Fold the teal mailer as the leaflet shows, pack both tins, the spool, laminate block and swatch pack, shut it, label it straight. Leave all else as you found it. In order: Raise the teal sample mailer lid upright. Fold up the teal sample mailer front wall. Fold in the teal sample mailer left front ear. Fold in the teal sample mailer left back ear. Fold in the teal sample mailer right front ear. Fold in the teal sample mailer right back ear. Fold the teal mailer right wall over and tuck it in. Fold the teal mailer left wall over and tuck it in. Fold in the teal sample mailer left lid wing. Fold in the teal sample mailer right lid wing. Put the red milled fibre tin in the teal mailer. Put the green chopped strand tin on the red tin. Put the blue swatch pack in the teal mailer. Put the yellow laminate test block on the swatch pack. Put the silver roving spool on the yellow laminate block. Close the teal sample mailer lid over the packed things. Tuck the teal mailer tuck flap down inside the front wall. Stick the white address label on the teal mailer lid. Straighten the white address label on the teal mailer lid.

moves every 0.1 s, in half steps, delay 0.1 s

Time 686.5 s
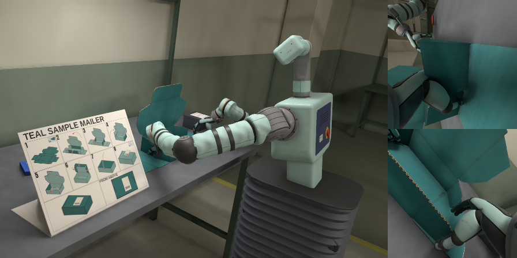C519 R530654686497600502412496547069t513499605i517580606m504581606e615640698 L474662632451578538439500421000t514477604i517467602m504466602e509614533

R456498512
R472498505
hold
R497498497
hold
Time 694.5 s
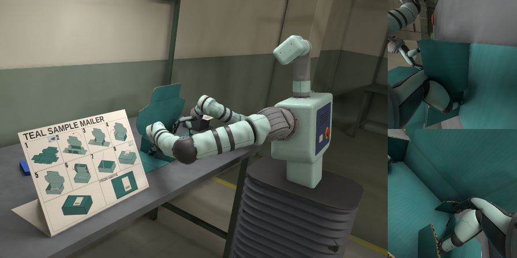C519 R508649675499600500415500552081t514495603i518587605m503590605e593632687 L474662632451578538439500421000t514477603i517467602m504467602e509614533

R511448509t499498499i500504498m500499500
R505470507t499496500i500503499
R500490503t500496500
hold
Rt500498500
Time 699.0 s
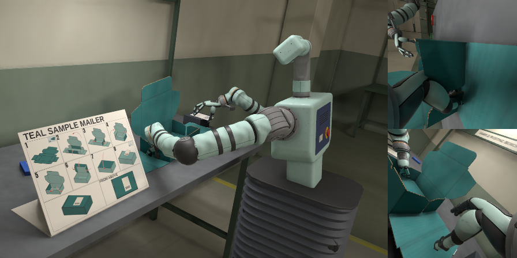C519 R531632697460591496409460496070t513498605i517579607m504580605e636631712 L473662630450578539439500421000t513477603i517467602m504466602e510614531

R546508539499478526500 L500514494511500499500
R547522532497482529500t500507501i500503499m500497500 L498514493520500496500
R546532526494486532500t501518501i500496501m500494500e575534467 L498514490522500493500
R542540522494490532500t501528499i500488501m500490499e560546454 L499516492522502493500
R523566517496496520500t501523498i500489501m500493500 L498516493521502494500
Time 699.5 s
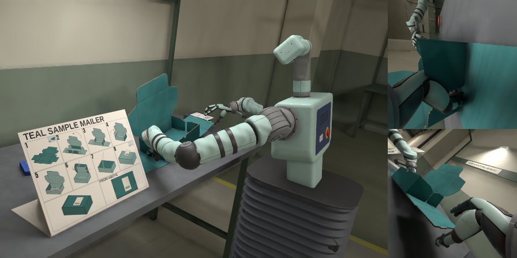C519 R544638705437576486425436484049t513513606i517574608m504574605e658637707 L473662629456576548439514422000t513477603i517467602m504466603e512619529

R501584508t499485498i501506497m500506500 L500516494518500494500
R492558501i501512497 L498518496514500496500
R494520498i501513496
Ri500508497
R497500497500500500500
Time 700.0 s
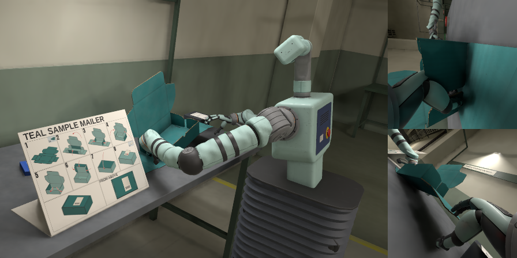C519 R544650707435574485427433484069t512500604i518583604m504580605e658643700 L473662629458574552441521422000t512477603i517467602m504466603e514622529

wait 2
Ri500498501
hold
Ri500496502
R495498496i500496502
hold
Ri500496501
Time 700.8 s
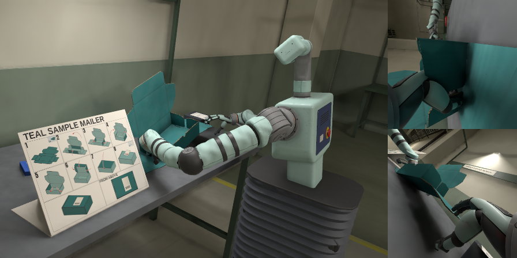C519 R544650707434574485428433485070t512498604i518582605m503580605e658644700 L473662629458574552441521422000t512477603i517467602m504466603e514622529

hold
Rm500501500
R487500494500498503500
R469506487499494507500
R456506478498492509500
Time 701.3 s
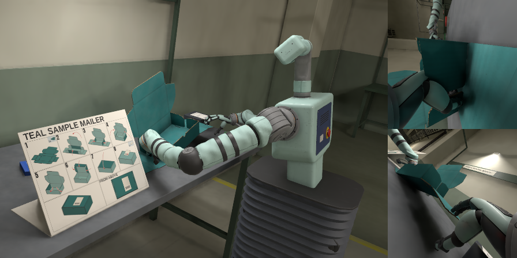C519 R542650706433573484429431484069t512498604i518580606m504580605e654645699 L473662629458574552441521422000t512477603i517467602m504466603e514622529

R450498473499492507500
R457488477500492503500 L500518497503502505500
R473474485500490500500 L501518498498504509500
R479454482501490496500 L501518498494504510500
R471432470503488490500 L503516500491502511500
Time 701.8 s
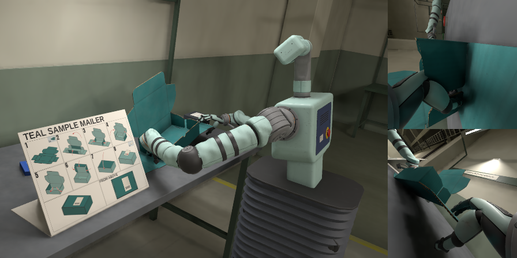C519 R532647701432570477434428479069t512498604i518580606m504581605e644644701 L473662629456575549440516422000t512476603i517467602m504466603e513620529

R458424454507486482500i500501499 L503516500491502511500
R448430438511484475500 L503514500491502511500e493488505
R442444427513482472500t501500501i500501500 L501514498492500512500
R441458421512478473500i500501500 L501514498495500509500
R444472421511478478500 L501514498496502507500
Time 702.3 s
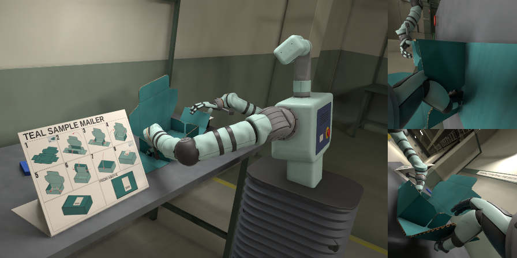C519 R520630686451584475425445462073t511495604i518580605m504581605e624625713 L473662629451577540439502421000t514477603i517467602m504467602e510614531

R447484426509480484500t503506501 L503514500498502509500
R453492434506484490500t503507501 L503512500499500507500
R463496442505488494500t503507501 L501512498498500506500
R476498461503492497500
R489498482t501505501
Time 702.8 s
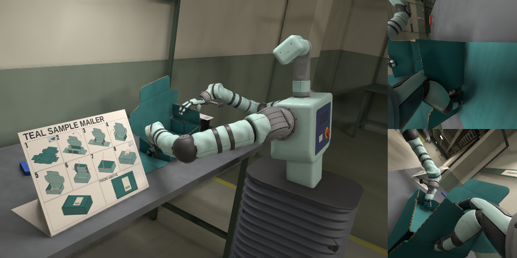C519 R508627668466591475427458447071t514497604i518581605m504581605e606619709 L473663630449578537438496421000t514477603i517467602m504467602e509612532

hold
Rt500504501
hold
Rt499502500
R503498503499502502500t499500500i500496500m500497500
R514494520498506506500t499498499i500491500m500491500
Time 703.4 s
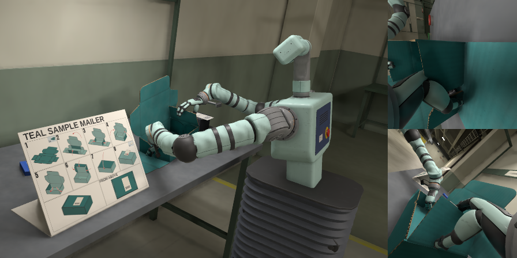C519 R508627667466591475427458446068t513500605i518580605m504581605e606619709 L473663630449578537438496421000t514477603i517467602m504468602e509612532

R527488536495508509500t500499500i500497501m500495501
R532486543494510508500t500507501i500498501m500500501e545518515
R535486548492512509500m500503500
R544488566491518513500t500509501i500497500m500500499
R552494584490524518500t500507500i500497500
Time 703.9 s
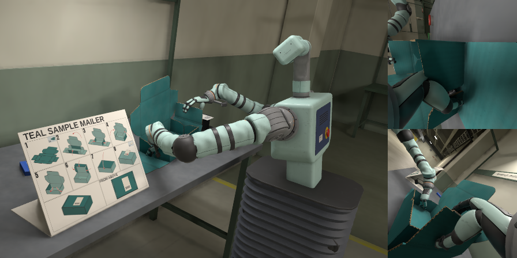C519 R516624679456586474426449456060t513503605i518575606m504577606e621623714 L473663630449578537438496421000t514477603i517467602m504467602e509612531

R556506592490524521500t500506500i500496500m500498500
R553522592490522521500t500506499i500496500m500498500
R548544585493522520500t500497499i500499499m500495500
R543558573494520519500t500499499i500498499m500495500
R525542542495512512500t500500499i500498499m500495500
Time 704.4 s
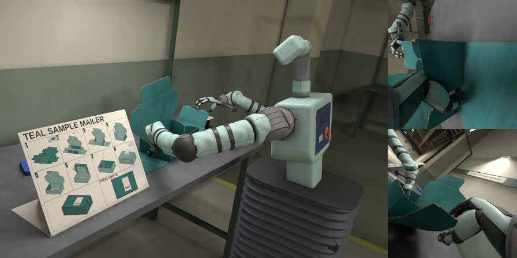C519 R530630703435573479430432477049t513509605i518570606m504572605e644635710 L473663630449578536438496421000t514477603i517467602m504467602e509612532

R507516514t501509499i500494500m500498500
Rt501521497i500487499m500494499
Rt500499500i500501500m500499500
R500502500i500504500 L501512498
R504518514500498503500 L504512501505500504500
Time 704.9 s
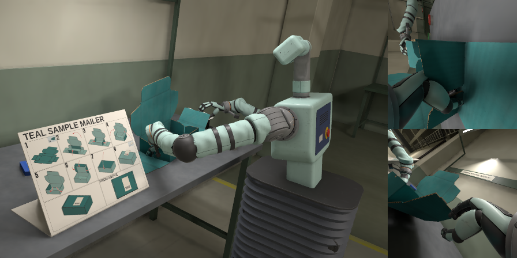C519 R532634707432571480432429480034t513518604i518564605m504567605e645637708 L473663630449578536438496421000t514477603i517468602m504467602e509612532

R508536528499496504500 L505514504506500502500
R511546527499498504500 L506514505507502501500
R512550520499500504500 L508516506
R505540510 L506516508507500504500
R500528503 L506518508509500502500
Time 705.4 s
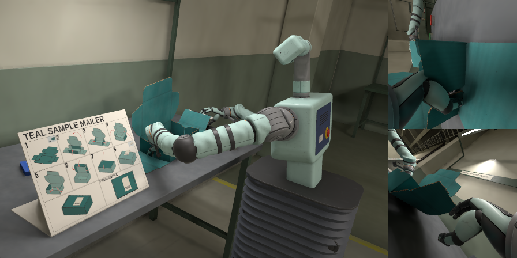C519 R534644713430568478435426480045t513511604i518567605m504568605e645644702 L474663631450578538438498421000t514478603i517468601m504468601e509613532

R500516500
hold
hold
hold
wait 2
R499498502
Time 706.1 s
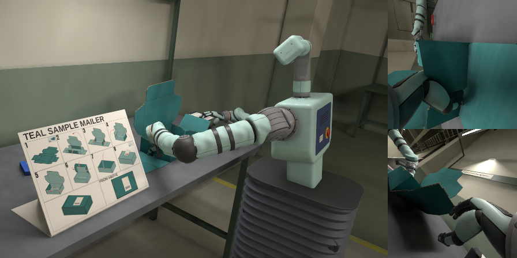C519 R534647713430568478435427480045t513511604i518567605m504568605e645645701 L474662631451578538439500421000t514478603i517468601m504468601e509613533

hold
hold
R500498500
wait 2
R498498499e511474525
Re522448548
Re520440551
Re514442546
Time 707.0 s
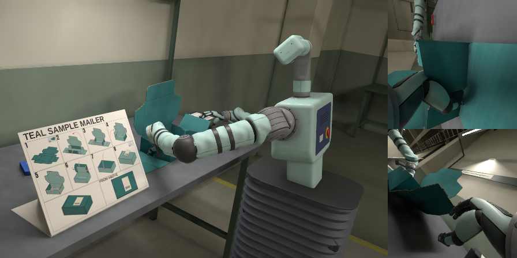C519 R534647713430568478435427480045t513510604i518568605m504568605e648636709 L474662631451578538439500421000t514478603i517468601m504468601e509613533

Re506444539
Re501448533
Re498454527
hold
hold
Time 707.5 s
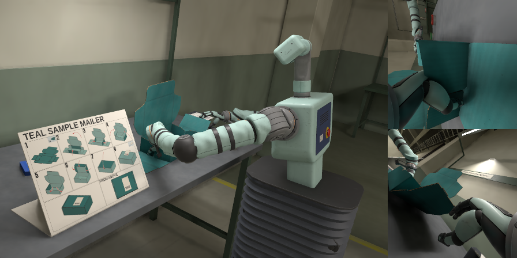C519 R534647713430568478435427480045t513510604i518568605m504568605e650624717 L474662631451578538439500421000t514478603i517468601m504468601e509613533

hold
R488510492499498502500 L504518501505502507500
R479520482499496504500 L503518503502502507500
R469518463499496504500e472546474 L502518501502500507500
R463512442498496506500e469556466 L503518500504500508500
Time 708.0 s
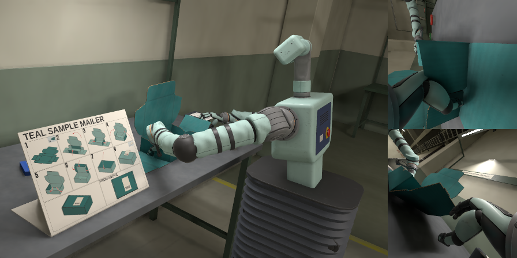C519 R531650710429566476437425479045t513510604i518568605m504568605e645630713 L474663632450578536439497421000t514478603i517468601m504468601e508613533

R459504431495494512500e465562455
R458496425494492516500e459566444
R462486431493486518500e454554446
R464478441494480516500e447538455
R466474450497478510500i500501500e447516473
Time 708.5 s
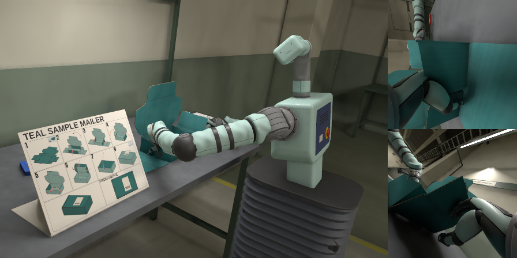C519 R520649692424555466449417478045t513510604i517567605m504568605e634645700 L475663632449578536439496421000t514478603i517468601m504468601e508612533

R470476458499478502500e448494493
R472482468501476498500
R475492474503474497500
R475498476504474495500i501502501e443484496
R477500481505478494500e449484496
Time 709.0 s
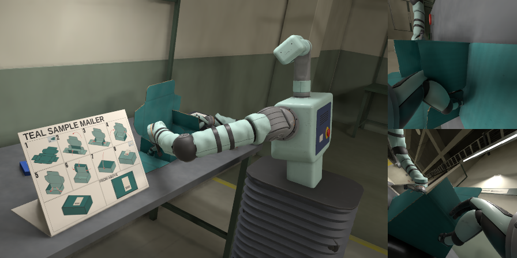C519 R513645682433554449457416467044t513510604i517566605m504568605e620641699 L475663632449578536439496421000t514478603i517468601m504468601e508613533

R483502486505486494500i502504501e467486498
hold
Ri501502500
hold
R495500496503500497500
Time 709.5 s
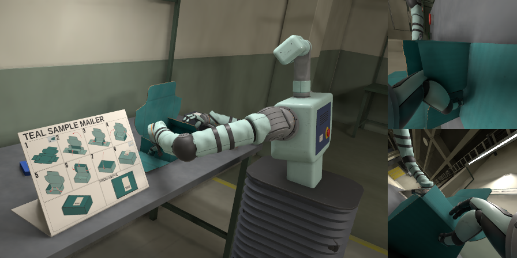C519 R511645680439557445458418462046t513510604i518569605m504568605e616640699 L475663632449578536439496421000t514478603i517468601m504468601e508612533

R489496491510492488500
R482490484518482481500 L500518497
R480490486525482479500
R484494491530488481500
R487498494530490483500i500499500
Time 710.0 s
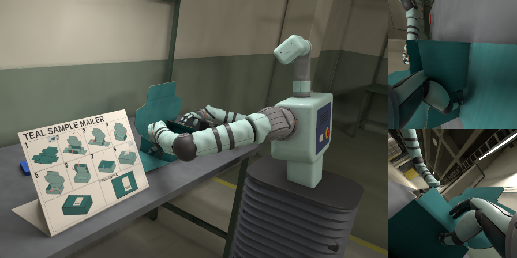C519 R508644678453571448454430446046t513510604i518570605m504568605e608629704 L475663632449578535439496421000t514478603i517468601m504468601e508612533

R490504494530488486500
R490510494532490487500
R490514494535494490500i499498500
R492516494536496494500
R494518492538500498500i499498500
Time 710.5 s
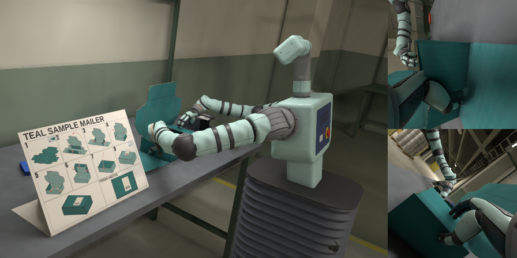C519 R506647677465589469453455424046t513510604i518569605m504568605e602620706 L475663632449578535439496421000t514478603i517468601m504468601e508612533

R494518492537502500500e497476510
R494518492537504500500i500497500
R495520493538504498500
R498518493535504499500
R498510496521502500500
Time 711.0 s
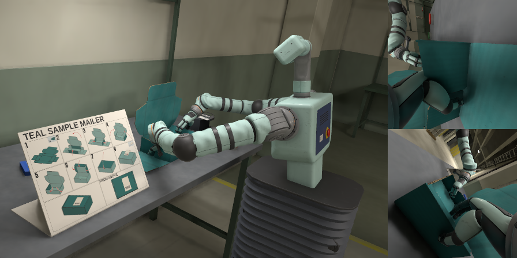C519 R505652677465594503450484415046t513510604i517568605m504568605e601614709 L475663632449578536439496421000t514478603i517468602m504468602e508612533

hold
hold
R500508503510500498500t500503500m500497500
R500512506520500496500t500505500i501500500m500495500
R503512505521502494500t500505500m500495500
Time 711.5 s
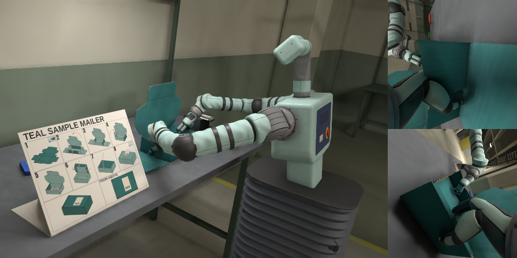C519 R506654677466593513450494414043t513511604i517568605m504567605e600612709 L475663632449578536439496421000t514478603i517467602m504468602e508612533

R505510507521502494500t500504500m500495500
R505508507522500495500t500504500m500501500
R503508505522500495500m500501500
Rt500503500
R500500500504500498500t500503500
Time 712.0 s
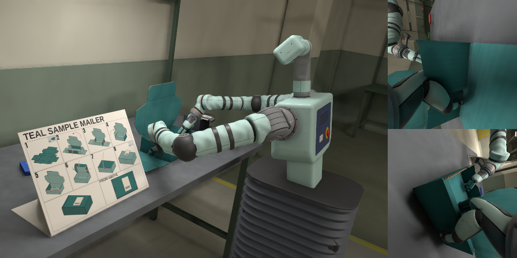C519 R507656679470590532449513415037t513517604i518569605m504565605e598609709 L475663632449578536439496421000t514478603i517467602m504468602e508612533

Rt500503500
R499500502t500503500
Rt500503500i499500500
R500500500
Rt499503500
hold
Rt500503500
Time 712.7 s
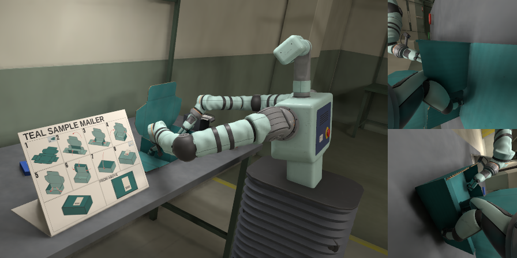C519 R507656679470590532449514415032t513523604i517570605m503566605e598609709 L475663632449578536439496421000t514478603i517467602m504468602e508612533

R499500502499500502500t500503500
R500500503490500505500
R503498505481500510500t500502500
R503498505477500512500t500502500
R502496504477500515500t500502500m500499500
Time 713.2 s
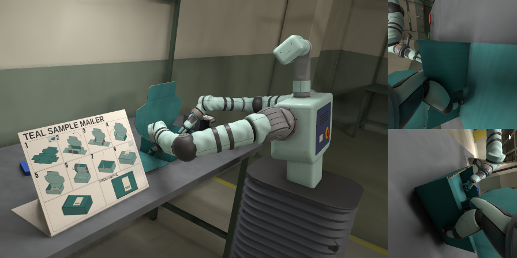C519 R507656680464591521449500414030t513526604i517570605m503567605e602612710 L475663632449578536439496421000t514478603i517467602m504468602e508612533

R502494504477500515500t500503500m500499500
R502494504476500513500
R500494503476500513500t501508498i500493500m500495499
R500494503477500515500t502518493i500486499m500491498
R500496503481500513500t503526488i500480497m500488497
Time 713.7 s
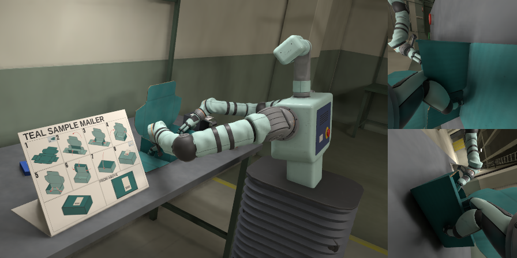C519 R508654680452588501451474417023t513530604i517566605m503565605e609620711 L475662632449578536439496421000t514478603i517468602m504468602e508612533

R500496500484500510500t503524488i500484497
R498498496489500507500t504523489i500487497m500491498
Ri500492498
Rt504523489
Ri499495498
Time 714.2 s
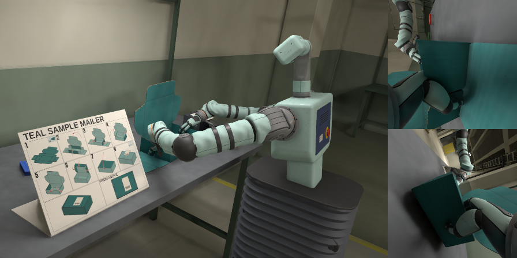C519 R508654681448585496451466419008t512534603i518554604m503556604e612623710 L475663632449578536439496421000t514478603i517468601m504468601e508612533

Rt505523488
hold
hold
R496502492507498498500t504520490i500497499m500498499
R496508492515500492500t504517492i500498500m500499500
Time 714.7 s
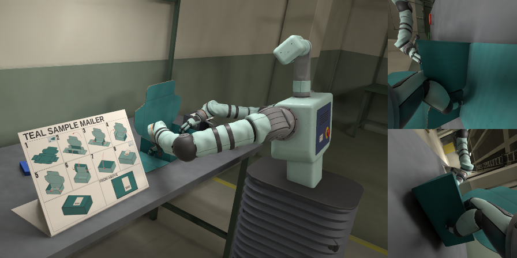C519 R508654681449586498451469418006t512536602i517554603m503555604e611623710 L475663632449578536439496421000t514478603i517468601m504468601e508612533

R498512490519500490500t503515493i500500501
R498514490518500491500t503513494
R496516489511500496500m500500499
R495518490507500501500t503512495i501500500
R498520490504500501500t504510496
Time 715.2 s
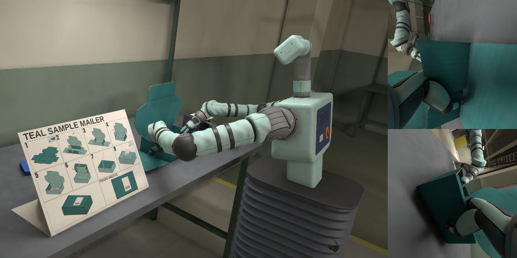C519 R508658681453588510449482416006t511537601i517555604m503557603e609620711 L475663632449578536439496421000t514478603i517467602m504468602e508612533

R496520492503500503500m500499500
R496520492503500503500
R496524492503500503500t503509496i500498499
R496528492505500504500m500499500
R495530493
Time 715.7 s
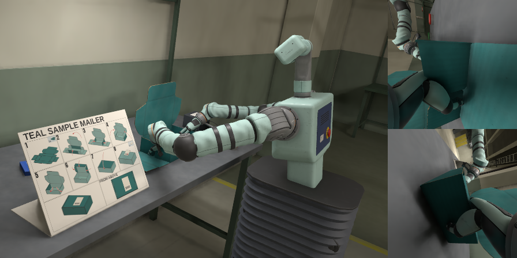C519 R508659681451586511448481416007t511536602i518555604m503557604e610621710 L475662632449578536439496421000t514478603i517467602m504468602e508613534

R497532495506498502500
hold
hold
R494522492515498495500t503507498i500499500
R492512491523498485500t501503499i500499500
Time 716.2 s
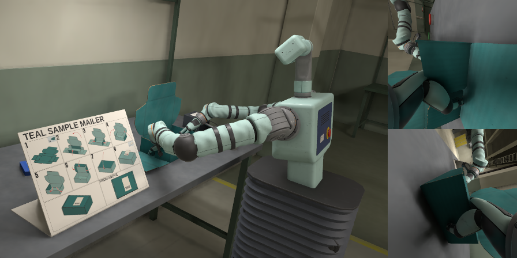C519 R508659681454588513448485416007t510536602i518555604m503556604e609620710 L475663632449578536439496421000t514478603i517467602m504468602e508613534

R491502489526498485500t501500500i500501500m500501500
R491494489526500482500t500499500i500501500m500502500
R492486491525500479500t501500499i500502500m500503500
R492480494523500483500t500500499i500502500m500503500
R495484496515500489500t500501499i500502500
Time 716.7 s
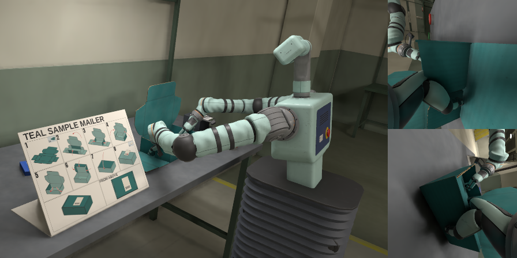C519 R507657680469590530449511415016t510530603i518558604m503559604e600611709 L475662632449578536439496421000t514478603i517467602m504468602e508612533

Rt500502499m500499500 L500520497505502504500
Rm500498500
Rt500503499m500497500
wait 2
Rm500498500
Rt500504498
Rm500497499
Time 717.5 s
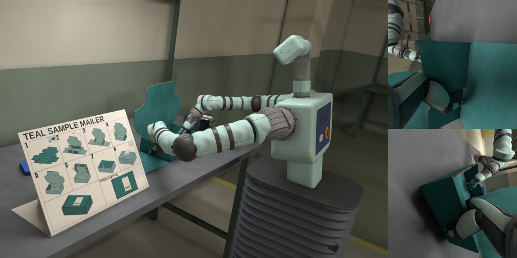C519 R507656680470590532449514415016t510530603i518560604m503558604e599610709 L475662632449578536438497421000t514478603i517467602m504468601e508613533

Ri500498499
R500502497t500504498
Ri500499500
Rt500505499
R498498499t502494503i500500502m500502502
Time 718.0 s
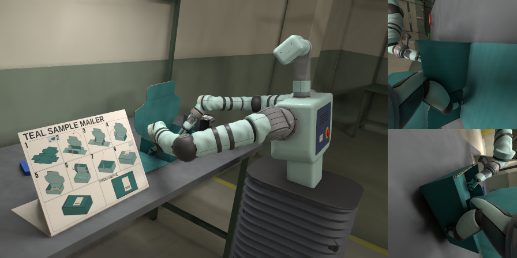C519 R507656680470590532449514415015t510530602i518559604m503557604e599610709 L475662632449578536438496421000t514478603i517467602m504468601e508613533

Rt503493503i500499502m500503502
Rt502495502i500503501
Rt502509498i499495499m500497499
Rt502521492i499487496m501493497
Rt503527487i499482494m501490496
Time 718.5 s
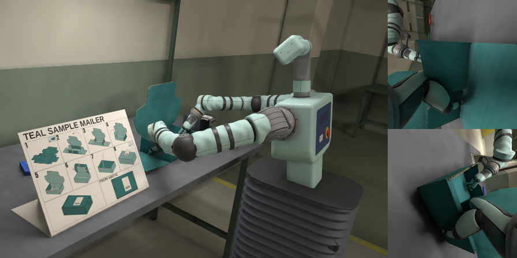C519 R507656679470590532449514415017t513529604i518559605m503558605e599610709 L475663632449578536439496421000t514478603i517467602m504468602e508612533

Rt502519491i500488496m500494498
Rt503518492
Rt503518492i500493498m500498500
Rt503521490i500490497m500495499
hold
Rt503522489i499489496m500494498
hold
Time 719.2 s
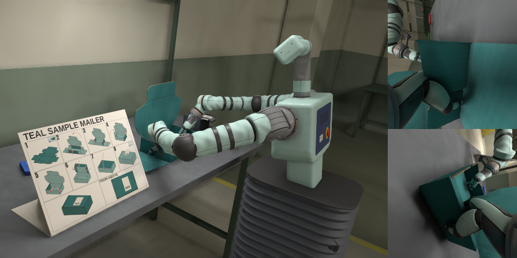C519 R508656680471590533449514415004t513534602i517551603m503551603e599610709 L475663632449578536439496421000t514478603i517467602m504468601e508612533

hold
R500498497489500507500i500490497
R500498500480500512500
R500496500477500515500m500494498
R500494500477500515500
R500494500476500513500
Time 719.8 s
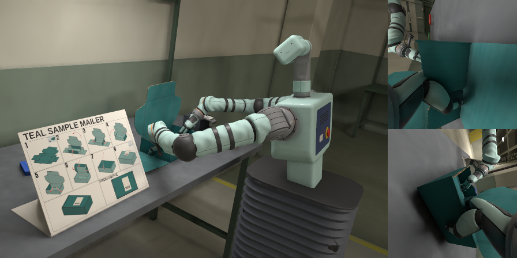C519 R508656680462591518448495414004t512535602i517551604m503552604e605615711 L475662632449578536439496421000t514478603i517468602m504468601e508613533

R500496500476500513500t504521490i500489496m501492496
R499494502477500515500
R497494500477500515500
R498494499478500513500t505519491m500489495
R500494500482500511500e514520496
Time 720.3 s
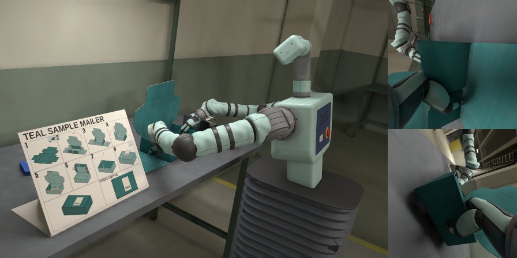C519 R508655680451587499450471418004t511535602i518551604m504552605e611622710 L475662632449578536439497421000t514478603i517467602m504468601e508613533

R500494500
hold
R500494500495498503500
Rt505522489i499491496m501490494
hold
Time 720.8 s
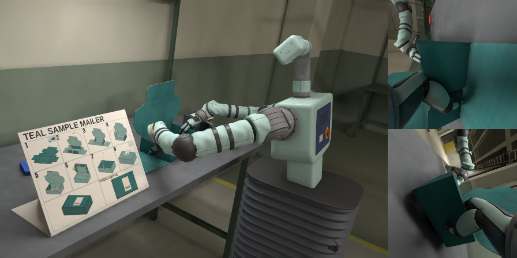C519 R508654680449586497450468420005t511534603i518550604m504552605e611623710 L475662632449578537438497421000t514478603i517467602m504468601e508613533

R500496500497498503500t505520490i499493497
R500502500506498500500t505517492i500494498m500491495
R498508499512498495500t505515493i500495499m500492495
R498510496516498490500t504513495i500496499
R497512495518500491500t504512495
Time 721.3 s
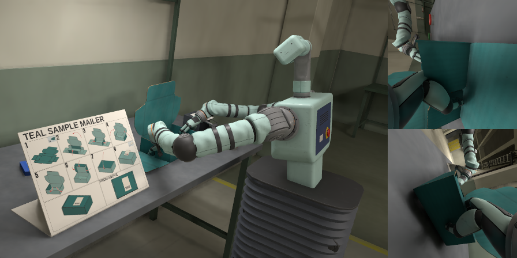C519 R508656681453588505449477417005t512534603i518551604m504552604e610620711 L475663632449578536439496421000t514478603i517467602m504468601e508613533

R497516495511500496500t503512496i500497499
R498520496504500501500m499493496
R500524497503500503500t503511496
R500524497503500503500t504512495m500494497
R498522496503500503500
